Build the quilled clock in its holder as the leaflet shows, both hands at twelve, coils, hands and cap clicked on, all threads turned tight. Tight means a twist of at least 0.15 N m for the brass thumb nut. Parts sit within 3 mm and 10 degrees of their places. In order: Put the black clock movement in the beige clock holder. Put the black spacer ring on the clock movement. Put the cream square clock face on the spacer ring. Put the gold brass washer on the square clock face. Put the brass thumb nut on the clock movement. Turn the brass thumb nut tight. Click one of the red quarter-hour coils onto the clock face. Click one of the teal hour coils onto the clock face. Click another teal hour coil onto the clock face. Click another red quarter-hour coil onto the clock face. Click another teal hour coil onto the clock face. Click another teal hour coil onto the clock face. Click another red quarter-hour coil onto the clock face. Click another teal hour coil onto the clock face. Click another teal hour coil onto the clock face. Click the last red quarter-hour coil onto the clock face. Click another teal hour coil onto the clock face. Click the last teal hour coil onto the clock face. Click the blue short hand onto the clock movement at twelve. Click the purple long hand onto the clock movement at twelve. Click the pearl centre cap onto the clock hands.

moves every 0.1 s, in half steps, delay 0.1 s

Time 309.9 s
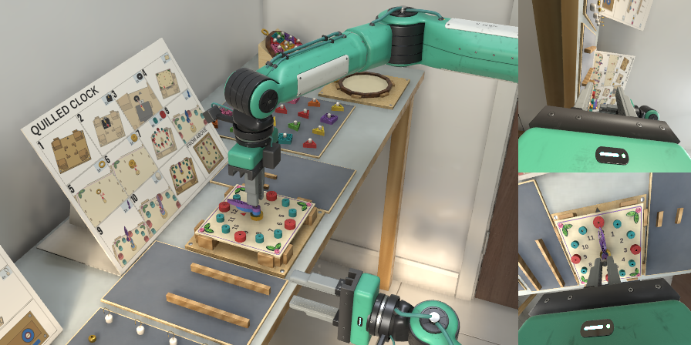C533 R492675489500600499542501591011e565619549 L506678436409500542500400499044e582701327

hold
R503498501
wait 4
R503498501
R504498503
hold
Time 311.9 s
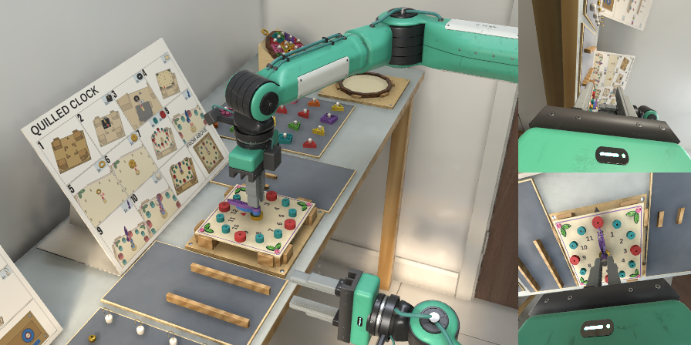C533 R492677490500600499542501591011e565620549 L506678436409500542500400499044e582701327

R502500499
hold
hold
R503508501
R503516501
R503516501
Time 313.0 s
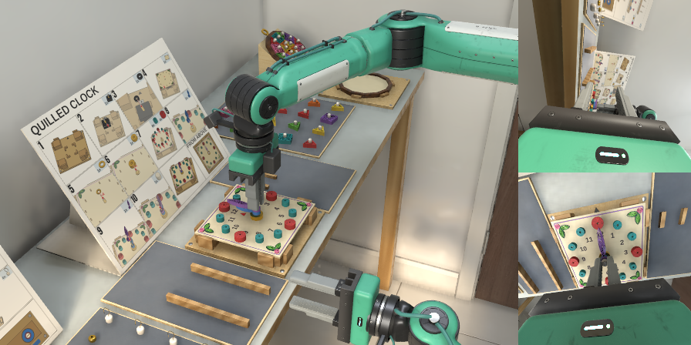C533 R492678490500600499542501591011e565621549 L506678436409500542500400499044e582701327

hold
hold
hold
R502500499
R502502499
hold
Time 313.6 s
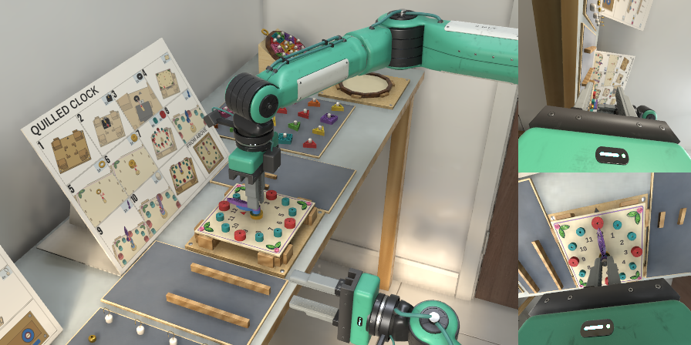C533 R492678490500600499542501591011e565621549 L506678436409500542500400499044e582701327

R503498501500500500510
R503498501500500500506
hold
hold
R503496501
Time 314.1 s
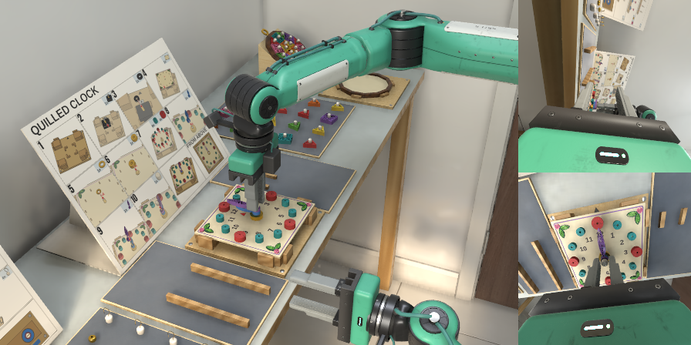C533 R492678490500600499542501591017e565621549 L506678436409500542500400499044e582701327

R503480501
R504460500
R513452509
R527452522500500500533e517472525
R547462541
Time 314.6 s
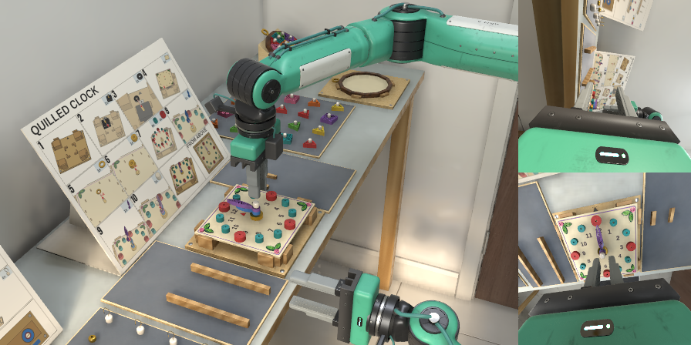C533 R495668492500600499542501591020e567616552 L506678436409500542500400499044e582701327

R563474556
R572486565
R573492566
R572494565e571498561
R571494563e573494557
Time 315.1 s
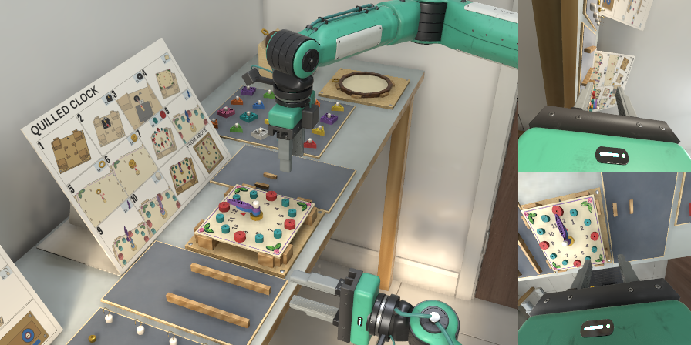C533 R513664509499600499542501591050e585615570 L506678436409500542500400499044e582701327

R565494555
R554496547
R538496532
R523498520
R511498508
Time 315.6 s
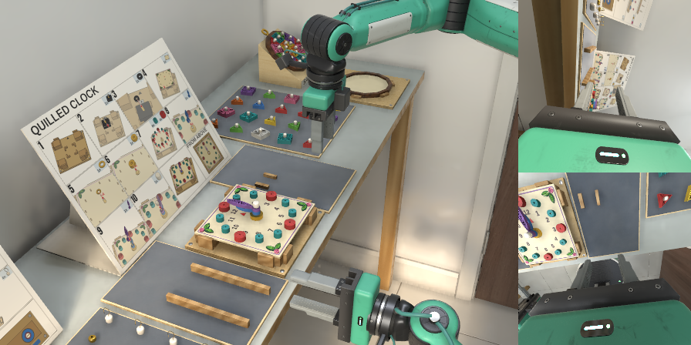C533 R526663521499600499542501591050e599615579 L506678436409500542500400499044e582701327

hold
hold
hold
hold
hold
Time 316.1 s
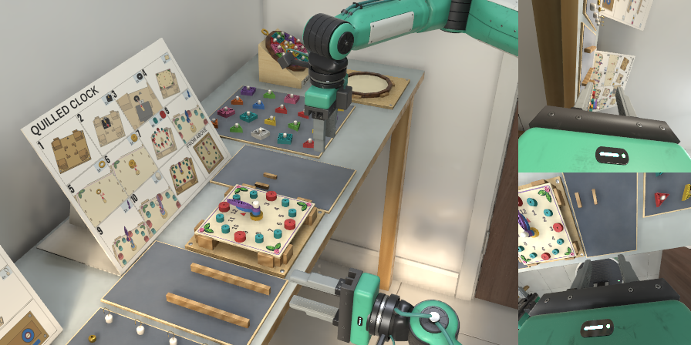C533 R526663521500600499542501591050e599615579 L506678436409500542500400499044e582701327

hold
hold
hold
hold
hold
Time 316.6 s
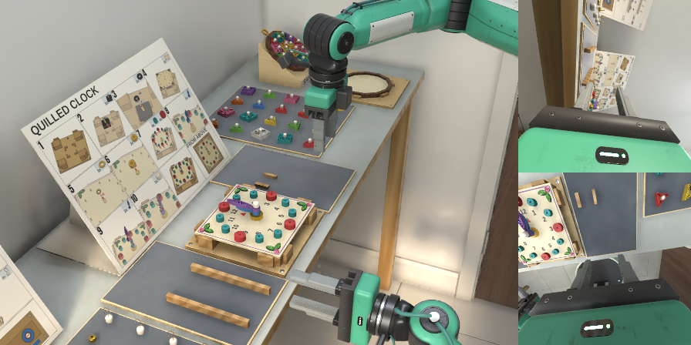C533 R526663521500600499542501591050e599615579 L506678436409500542500400499044e582701327

done
